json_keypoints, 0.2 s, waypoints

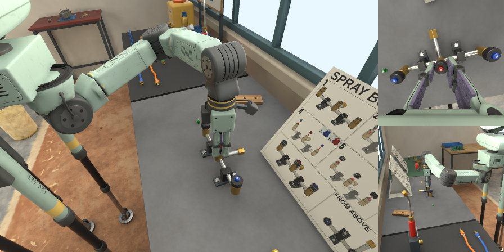R 625 -166 890, 0 0 -100, -21 -98 0, 27. Base. Camera 487 -514 1313, 12 73 -68, 97 -23 -8
{"arm": {"points": [624.3, -166.3, 1009.7, 629.6, -143.3, 889.7, 619.7, -189.5, 889.7]}, "base": [0.0, 0.0, 0.000]}

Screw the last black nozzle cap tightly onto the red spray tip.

{"arm": {"points": [623.5, -165.3, 1010.3, 630.3, -157.8, 890.3, 617.2, -173.4, 890.3]}, "base": [-0.5, -0.2, 0.000]}
